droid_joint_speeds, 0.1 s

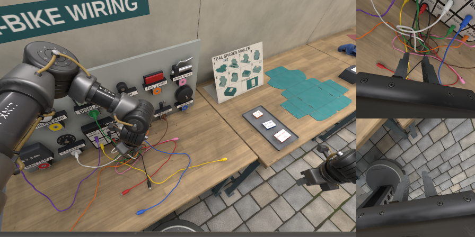R joints 84 81 -122 119 -51 -21 -65, 321 -490 953, 10 1 -100, 10 -99 0, 28. L joints 89 9 -129 109 -75 -22 62, 461 212 963, 22 33 -92, 77 -64 -4, 28. Torso joints 906. Base. Head 0 52. Camera 126 -1 1596, 62 0 -78, 0 -100 0

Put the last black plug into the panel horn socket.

[0.02, 0.01, 0.01, 0.02, -0.04, 0.00, 0.02, 0.74, -0.10, 0.33, 0.27, -0.02, 0.30, 0.50, 1.09, 0.74, -0.008, 0.000, 0.000, 0.00, 0.00, 0.00]
